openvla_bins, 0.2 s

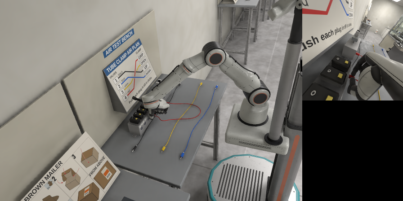R 21 102 1670, -9 73 68, 49 -56 66, 0, tips 23 52 155, 26 79 158, 9 64 89, -15 61 79, -31 59 72. Base. Camera 1122, -13 -79 -60

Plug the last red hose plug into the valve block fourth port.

127 128 129 128 128 128 0 127 125 129 127 131 129 128 128 128 128 128 128 128 128 128 128 128 128
